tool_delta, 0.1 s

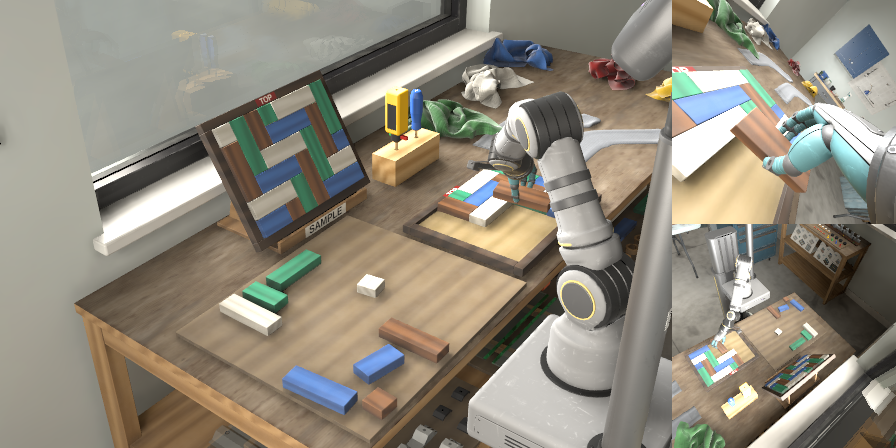R 370 871 1543, 11 98 17, 52 -21 83, 36, tips 14 15 105, 19 64 106, 3 64 105. Base. Camera 959, -2 52 85, 100 3 0

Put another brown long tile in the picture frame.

R489521524495497509485t501514497i500492499m500495499 B500500500
